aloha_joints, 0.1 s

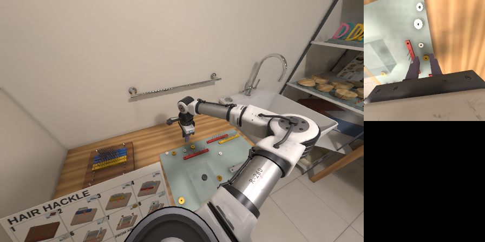R joints 68 106 -100 110 102 -76 -63, 698 -119 887, 0 0 -100, 98 20 0, 26. Torso joints 619. Base. Camera 253 -15 1418, 74 -14 -66, -18 -98 0
[1.193, 1.846, -1.740, 1.913, 1.781, -1.321, -1.107, 0.23, 0.619, 0.000, 0.000, 0.000]

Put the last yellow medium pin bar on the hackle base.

[1.272, 1.825, -1.750, 1.808, 1.783, -1.337, -1.297, 0.23, 0.620, 0.000, 0.000, 0.000]
